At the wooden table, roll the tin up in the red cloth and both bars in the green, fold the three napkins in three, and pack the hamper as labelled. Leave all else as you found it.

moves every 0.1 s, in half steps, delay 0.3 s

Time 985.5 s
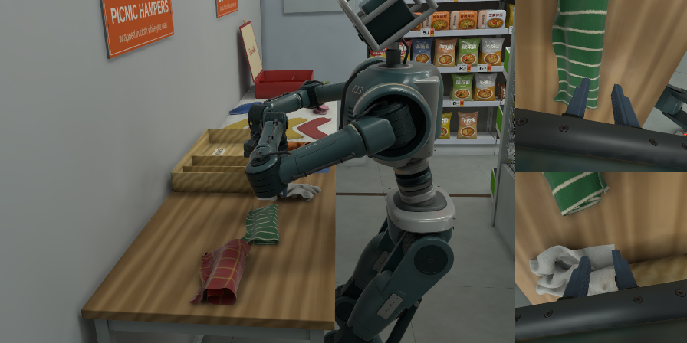C519 R497657669500600500401500512032e543601730 L508651619500600500599500488032e503608545

R490500472 L490500472 B497486500
R489500470 L489500470 B497485500
R491500469 L491500469 B497484500
R489500470 L491500469 B496483500
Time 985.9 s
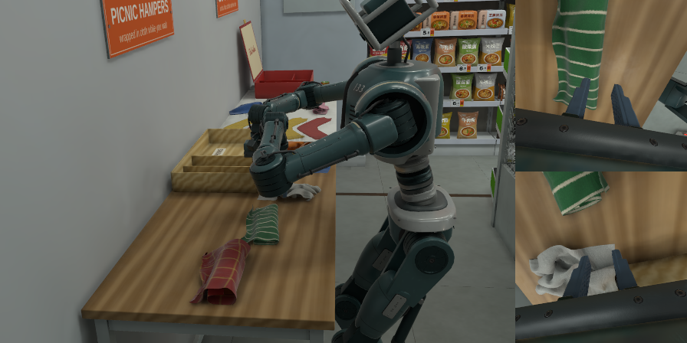C519 R497657669500600500401500512032e540602732 L508651619500600500599500488032e506607545

R488500469 L488500469 B496483500
R490500467 L488500469 B496483500
R488500466 L490500467 B497484500
R488500466 L490500467 B497483500
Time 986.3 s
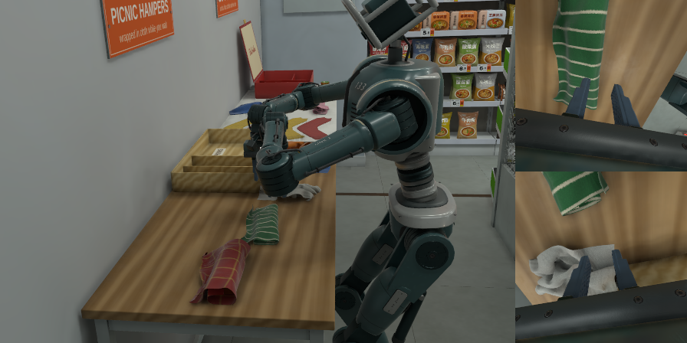C519 R497657669500600500401500512032e538603733 L508651619500600500599500488032e510606545

R488500466 L488500466 B497483500
R488500466 L488500466 B496482500
R488500466 L488500466 B496482500
R488500466 L488502466e514490466 B496482500
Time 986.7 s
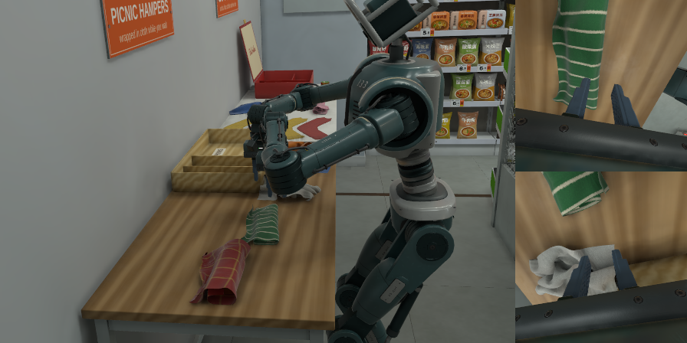C519 R497657669500600500401500512032e536604734 L508651619500600500599500488032e515605545

R487500467 L488502466e514486469 B496483500
R488500466 L488500466 B496483500
R490500467 L488498466 B497483500
R490500467 L488500469 B497483500
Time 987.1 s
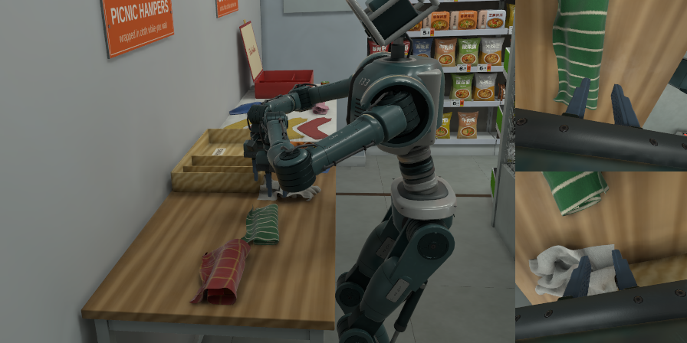C519 R497657669500600500401500512032e535604735 L508651619500600500599500488032e520604545

R488500469 L488500469 B496483500
R488500469 L490500467 B496484500
R491500469 L491500469 B497485499
R489500470 L489502470 B497485499
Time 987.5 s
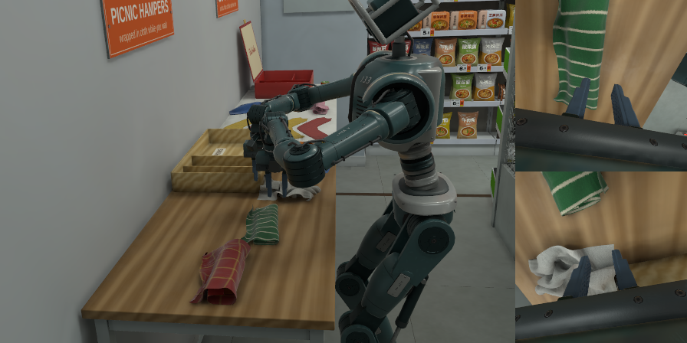C519 R497657669500600500401500512032e534605736 L508651619500600500599500488032e526602547

R489500473 L489500473 B497485500
R492500473 L492500473 B497486500
R492500473 L492500473 B497487500
R491500476 L490500475 B497487500
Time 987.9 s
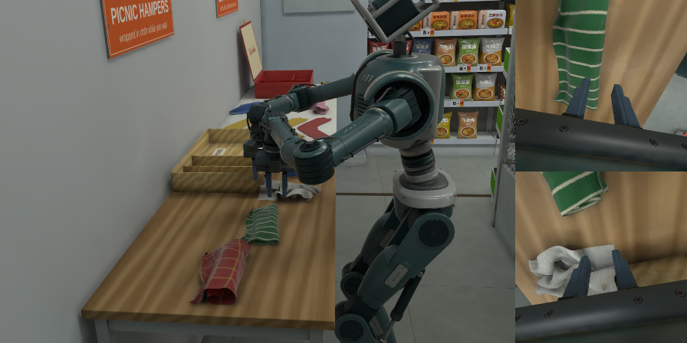C519 R497657669500600500401500513032e533605736 L508651619500600500599500487032e531601548

R491500476 L493500478 B498488500
R494500479 L494500479 B498489500
R494500479 L492500481 B498490500
R494500482 L494500482 B498490500
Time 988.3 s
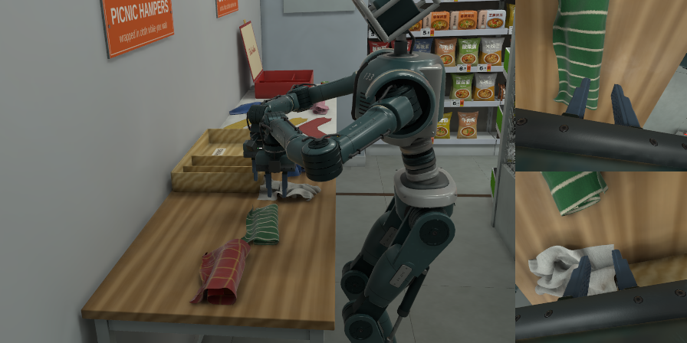C519 R497657669500600500401500513032e533605736 L508651619500600500599500488032e536600550

R494500482 L495500484 B498491500
R493500485 L496500485 B498492500
R494500487e494492487 L494500487 B498493500
R496500488 L496500488 B499494500
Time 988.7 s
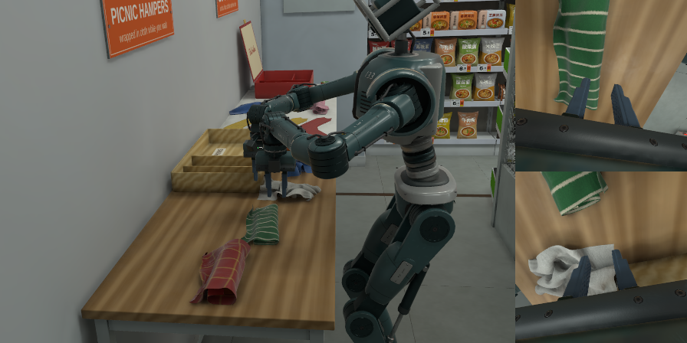C519 R497657669500600500401500513032e534605736 L508651619500600500599500488032e539599551

R497500492499500498500 L495500491 B499496500
R498500494 L497500492 B499497500
R499500493 B499497500
L500500497
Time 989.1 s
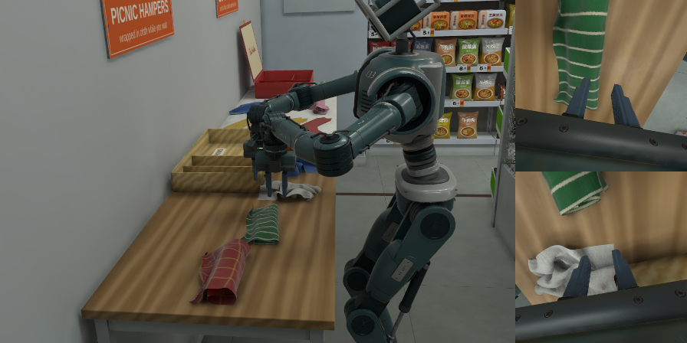C519 R497657670500600500401500513032e534604736 L508651619500600500599500488032e542599552

R499500498
hold
hold
hold
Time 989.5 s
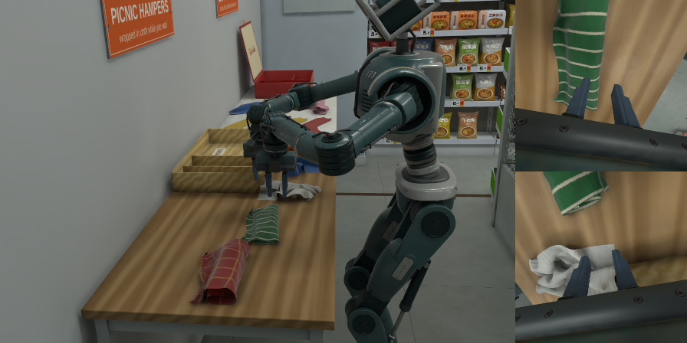C519 R497657670500600500401500512032e534604736 L508651619500600500599500488032e542598553

R500508503
R502516506
R503526510
R501532512
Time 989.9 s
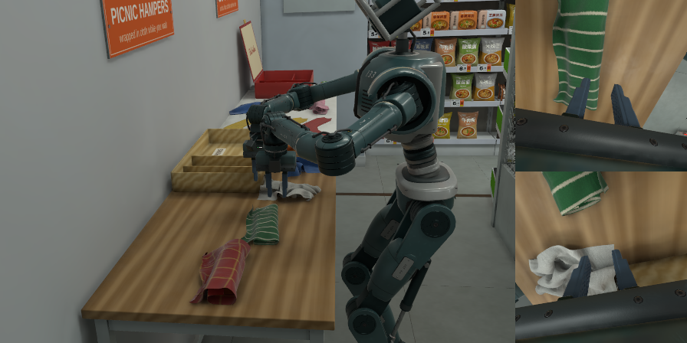C519 R497657669500600500401500512032e534604736 L508651619500600500599500488032e542598553

R501536512
R503536510
R502536509
R501536504
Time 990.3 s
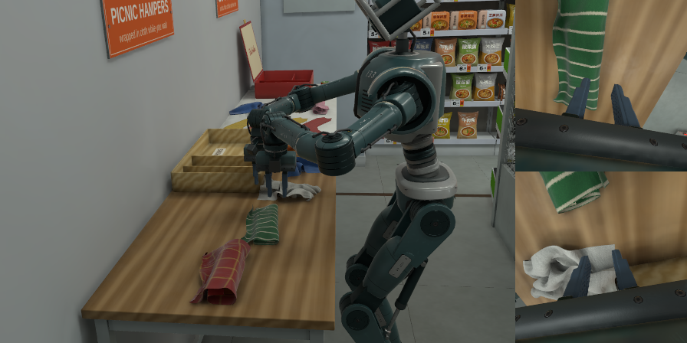C519 R498663671500600500401500512032e535607738 L508651619500600500599500488032e542598553

R500532503
R500528500
R500522500
R500516500
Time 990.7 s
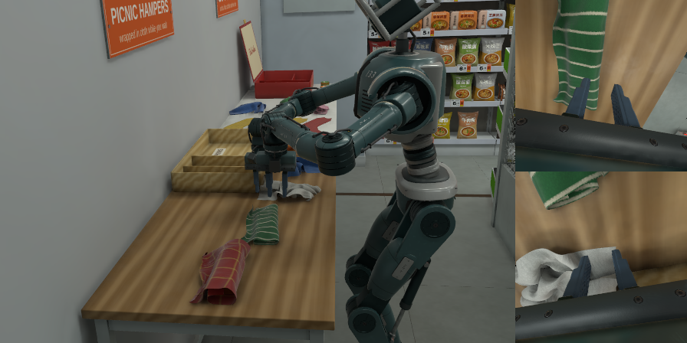C519 R498670673500600500401500512032e537610738 L508651619500600500599500488032e542598553

hold
hold
hold
R500502500
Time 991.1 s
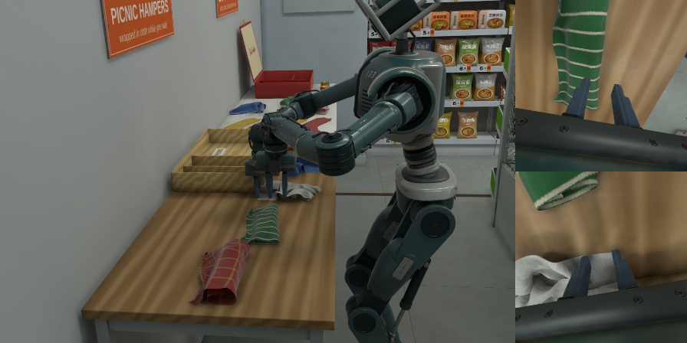C519 R498674673500600500401500512032e537612737 L508651619500600500599500488032e542598553

R500504500
R500506500
R500508500
R500508500
R500510500
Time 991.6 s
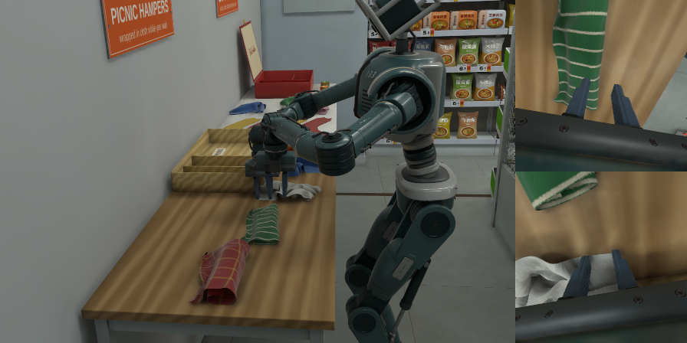C519 R498675673500600500401500512032e537612737 L508651619500600500599500488032e542598553

hold
hold
R500508500499500498490
R500508500499500498490
R500508500500500500490
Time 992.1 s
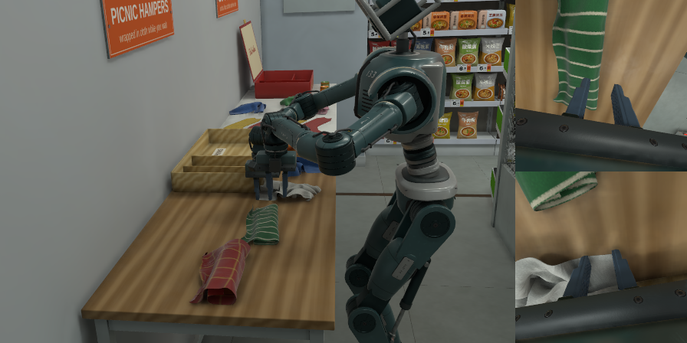C519 R498675673500600500401500512031e537613737 L508651619500600500599500488032e542598553

R503506500500500500490
R503506500500500500490
R501506502499500498494
R501508502499500498494
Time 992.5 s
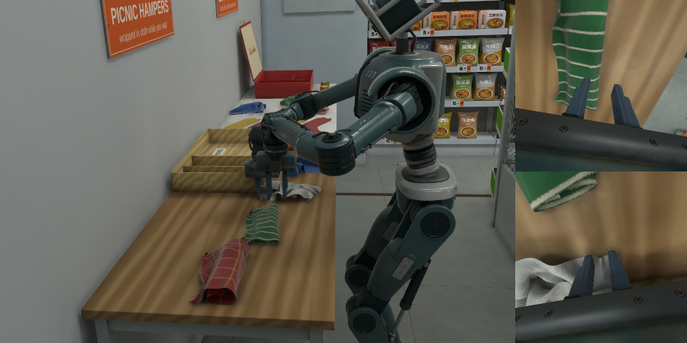C519 R498675673500600500401500512013e537613737 L508651619500600500599500488032e542599553

hold
hold
hold
hold
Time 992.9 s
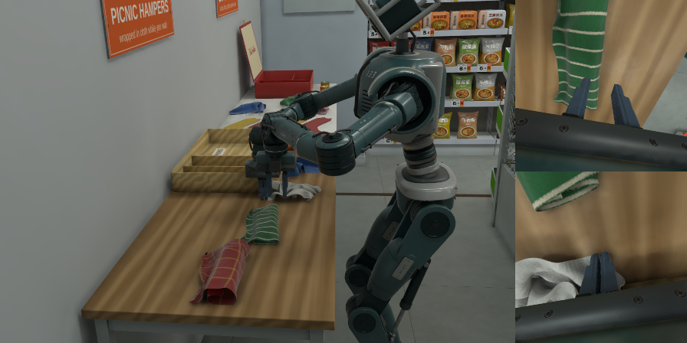C519 R498675673500600499401500512002e537613737 L508651619500600500599500488032e542598553

R498506501
hold
R498508501
hold
hold
R500506503
hold
hold
R500508503
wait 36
R498502501 L503502510
R496496501 L506504521
R490488500500500500495 L512504531
R488482497 L515504539
R483482495 L516506543
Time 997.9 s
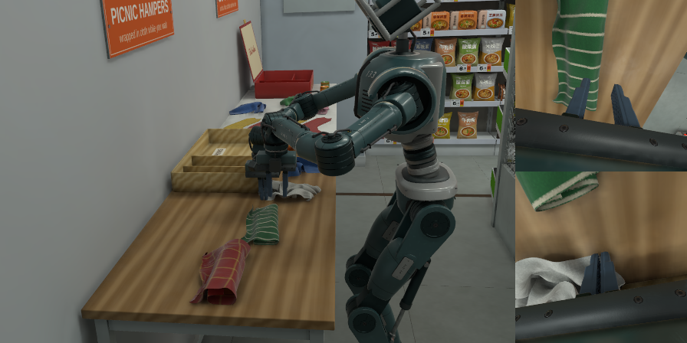C519 R498675673500600499401501512002e537613737 L509651621500600500599500488032e541599554

R480486498 L516506543
R476492499 L516506543
R475496497 L516506543
R475498497 L515506542
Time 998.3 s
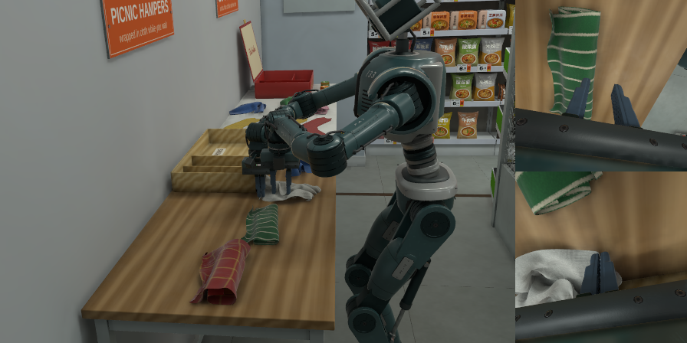C519 R494672672501600499401501512002e536611735 L512652630500600500599500488032e537602559

R475500497501500502500 L515506542
R475500497 L516506543
R476500499 L516506543
R475500497 L516506543
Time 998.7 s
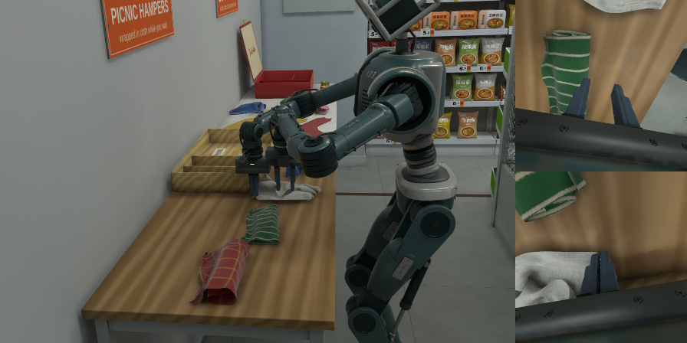C519 R489671672500600499401501512002e535609732 L515653638500600500599500488032e532604566

R473500498 L515506542
R475500497 L515506542
R476502499 L516508543
R475504497 L515512544
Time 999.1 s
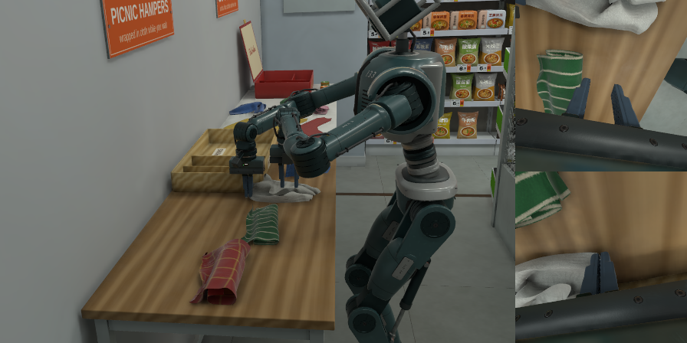C519 R484671671500600500401500512002e534608727 L519654648500600500599500488032e529607574

R473504498 L512516541
R479504499 L509518534
R482504499 L508520529
R484504500 L505516522
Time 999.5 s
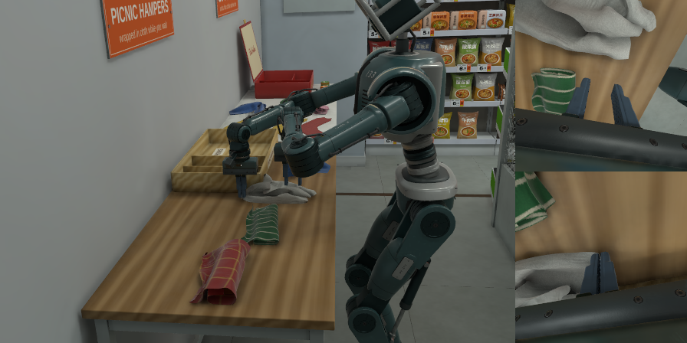C519 R479672671500600500401500512002e534607722 L522657656500600499599500488032e526610582

R490504500 L504512515
R494502499
L501502502
hold
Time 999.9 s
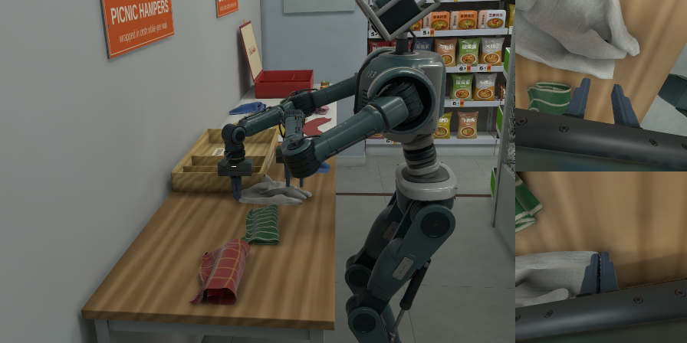C519 R476672671500600500401500512002e534607718 L523660661500600500599500488032e525612587

hold
R503500500 L498508497
R506500501 L496518495
R508500501 L495526491e504502489
R510500500 L494530492
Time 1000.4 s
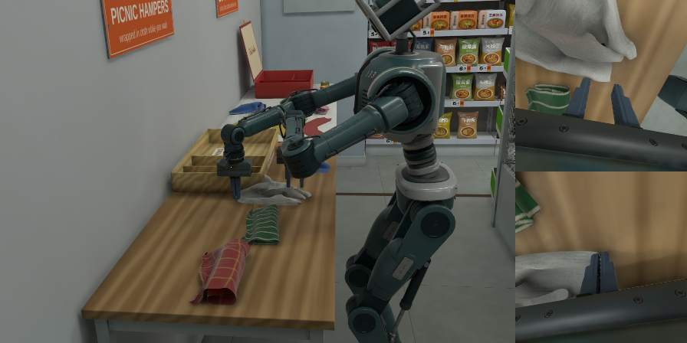C519 R475672671500600500401500512002e534607718 L523661662500600500599500488032e525612587

R509500498 L494534492
R510500497 L496536495
R510498500 L499534496
R507498499 L500528497
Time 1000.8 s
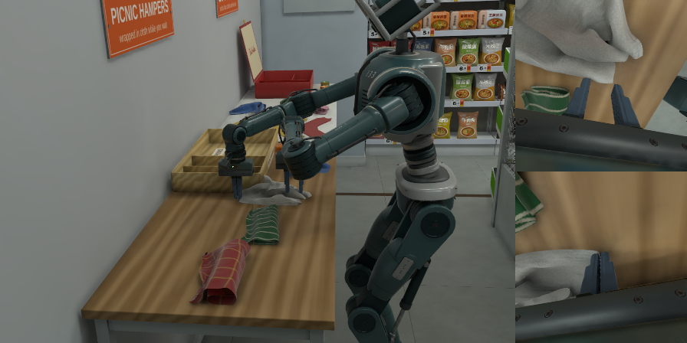C519 R477672671500600500401500512002e534607720 L522666660500600500599500488032e526614585

R504500499 L500522500
R504500499 L500514500
R503500500 L500508500
hold
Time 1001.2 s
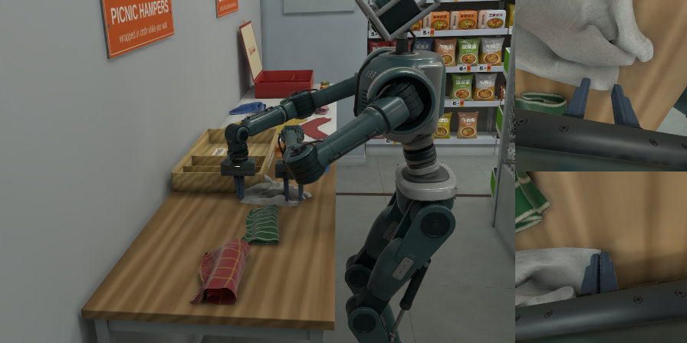C519 R479672670500600500401500512002e534608721 L521673659500600500599500488032e528616585

hold
hold
hold
L500502500
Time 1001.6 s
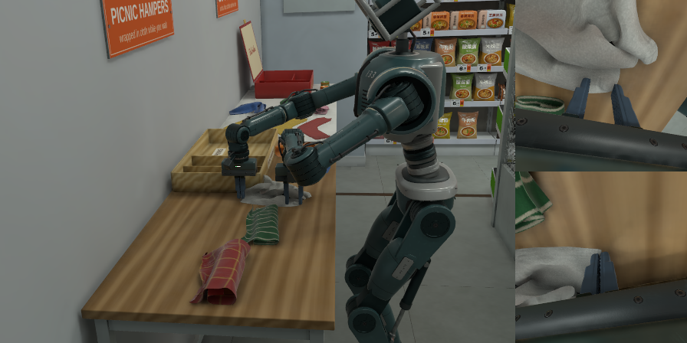C519 R479672670500600500401500512002e534608722 L521674659500600500599500488032e528617585

L500506500
L500508500
L500508500
L500508500
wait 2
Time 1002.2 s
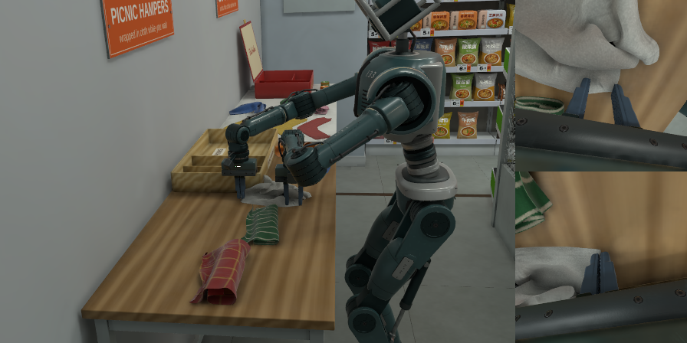C519 R479672670500600500401500512002e534608722 L521675659500600500599500488032e528617585

hold
L500506500500500500490
L500506500500500500490
L500506500501500502490
L500506500501500502490
L500506500500500500490
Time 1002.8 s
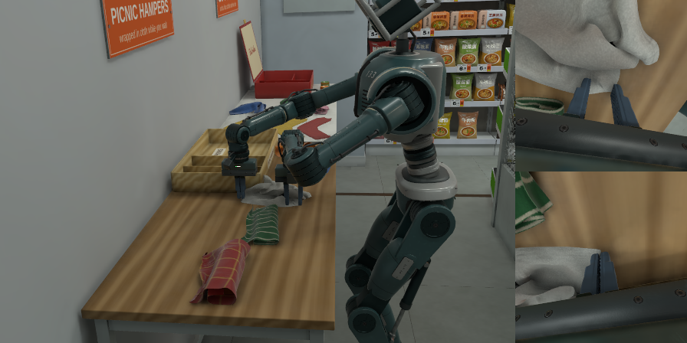C519 R479672670500600500401500512002e534608722 L521675659500600500599500487022e528617585

L500506500500500500494
L499506498498500501494
hold
L502506499
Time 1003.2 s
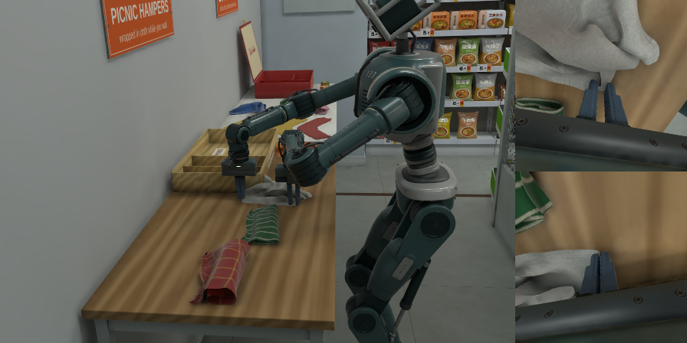C519 R479672670500600500401500512002e534608722 L521675659500600500599500487005e528617585

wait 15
L502508499
hold
L502506499
hold
hold
hold
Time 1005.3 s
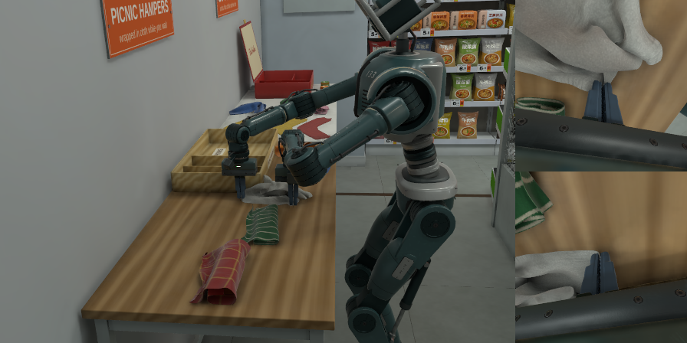C519 R479672670500600500401500512002e534608722 L521675659499600500599501487002e528617585

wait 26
R502486503500504500500 L503490498499504498500
R505472506500510500500 L506472498499508498500
R507454509500514500500 L504448499500514500500
R510444513500518500500e494474531 L507432499500518500500
R513438520500524500500e494470541 L504424499501522502500
R517438528500528500500 L503428498500528503500
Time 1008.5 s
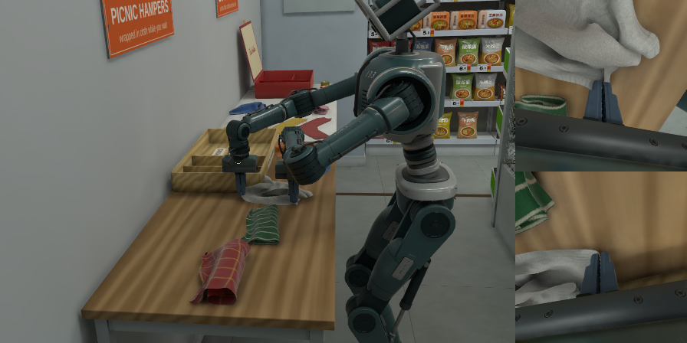C519 R480665672500600500402500520002e533606725 L522668659500600500598500480002e527615585

R516442533500530503500 L499434496500532503500
R516444536500532503500 L498440497498532504500
R517450538500534503500 L495448497499532506500
R519454536501534504500 L493454498499534506500
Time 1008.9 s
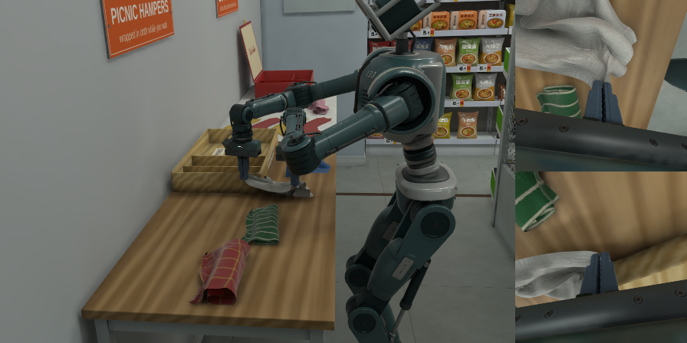C519 R483654677498600500407498537002e533601735 L523654659498600500593502463002e524607584

R519458536501534504500 L492456496498534504500
R520458535499534506500 L490458497498534504500
R521458537498534504500 L489460499499534506500
R523458535498534504500 L487458500498534507500
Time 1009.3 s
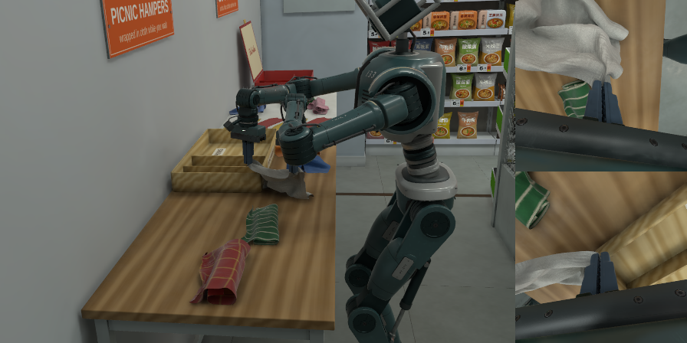C519 R487644684495600501419495558002e535598744 L521644658495600500581505442002e522601584

R523458533498532504500 L487458503497532505500
R523458533497532505500 L485460504497532505500e492456506
R525460531497534505500e514474540 L485460504497532505500e493446498
R526460530497534505500e515462542 L482460504497532505500e494452499
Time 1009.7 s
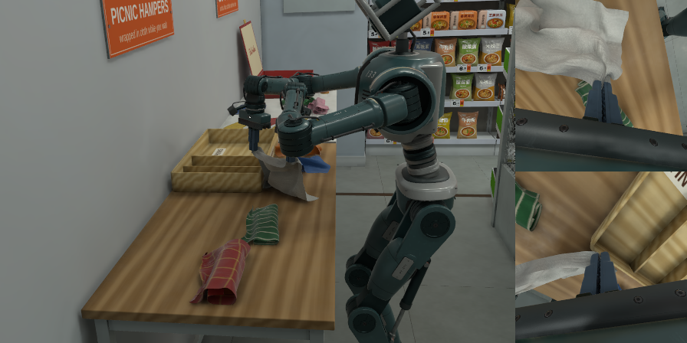C519 R491635692491600501436493576002e537597753 L519635658491600501565507424002e521595584

R525458529498534504500e513468533 L482458504497534505500
R525458529497532505500e516468533 L482458506497534505500
R528460526497532505500e519460536 L482460509498532507500
R527460525497534505500e518466532 L480462511496532508500e498464507
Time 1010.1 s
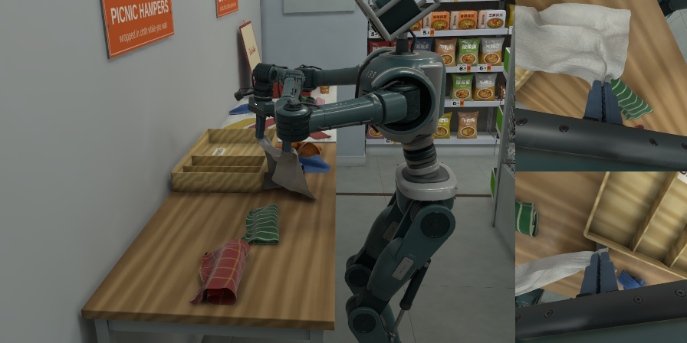C519 R497626698486599501456493590002e540591761 L516626659487599501544507411002e520585585

R526460523495534507500e518466529 L477460510495532507500e499452508
R527462522495532507500e519464531 L476460511493532508500e500452510
R526462520495532507500e521468527 L477462513493532508500e499468511
R525462519493532508500e518476519 L478464515495532509500
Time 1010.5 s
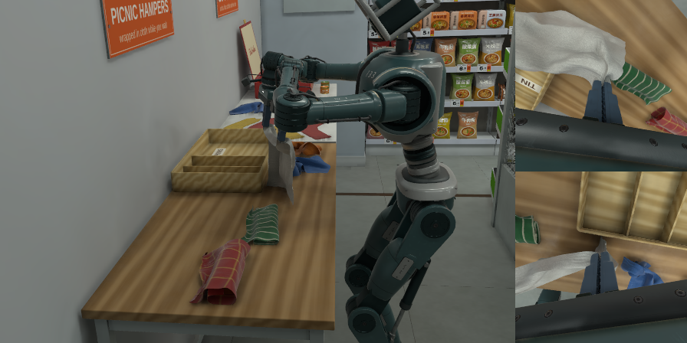C519 R502618703482598502479494598002e544583768 L511618661483598502521506403002e519578586

R522466515493530508500e520474522 L478466515496530508500
R520470512495526507500e519464518 L480470513495526507500
R515478509497518505500 L485478510497518505500
R509486505497512502500 L491486507498512504500
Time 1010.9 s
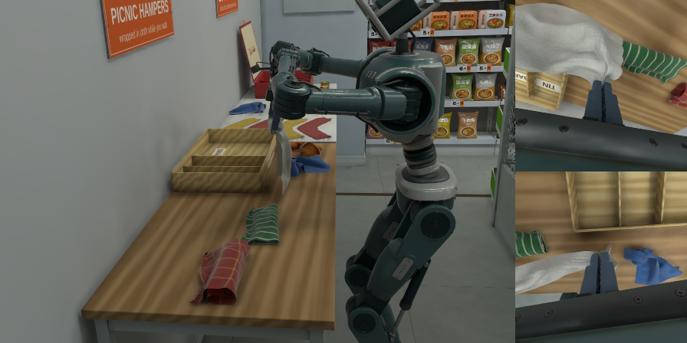C519 R507610707476597502502498600002e549577773 L507610664477597503498502400002e519572589

R505492503 L494492505500506503500
R501496502500504500500
hold
hold
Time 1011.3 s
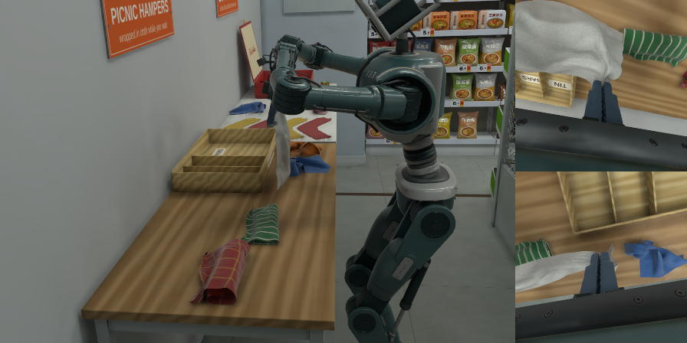C519 R510606709474597503512500599002e551574775 L504607665475597503488500401002e519570591

hold
hold
hold
hold
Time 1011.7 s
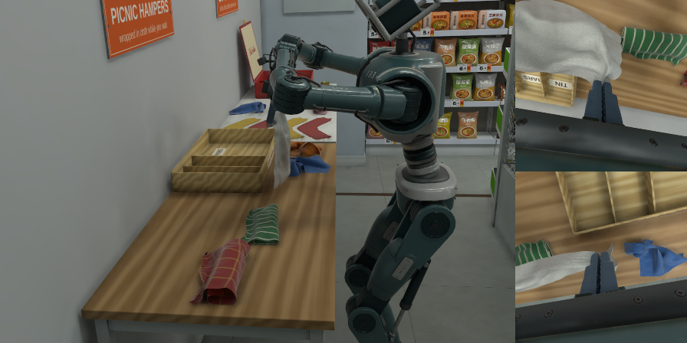C519 R510606709474597503513500599002e551573775 L504607666475597503488500401002e519570591

hold
hold
hold
hold
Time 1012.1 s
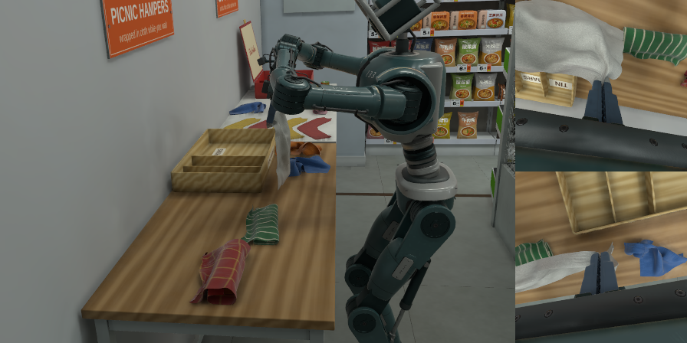C519 R510606709474597503513500599002e551573775 L504607665475597503488500401002e519570591

R491506502 L491506502
R482512504 L481512505
R472518507 L471518508
R465522510 L466522509
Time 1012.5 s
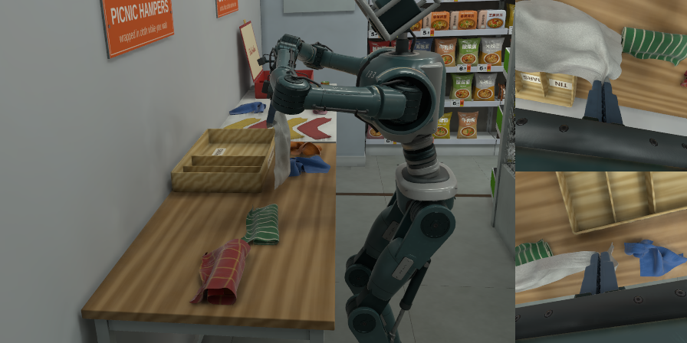C519 R509607709474597503513500599002e551574775 L504607666475597503488500401002e519571591

R463526511 L465526510
R469528509 L469528509499500498500
R488532507499500496500 L487532506499500496500
R510536503499500493500 L510536503499500493500
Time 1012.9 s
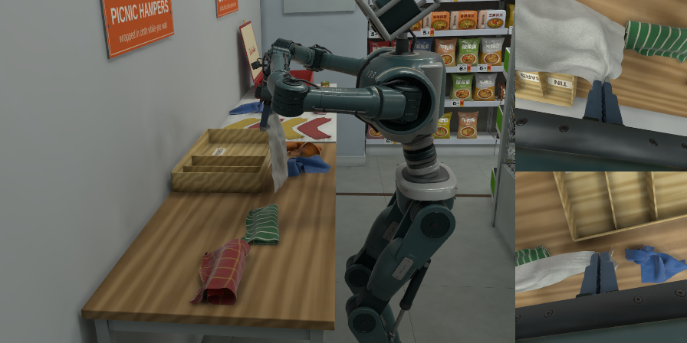C519 R502611711475597503513500599002e550576774 L497612667475597503488500401002e518573593

R524534499499500493500 L527536499499502493500
R533532497499500493500 L535532496499502493500
R538530496499500493500 L536530494
R538530496498500494500 L535530496499500496500
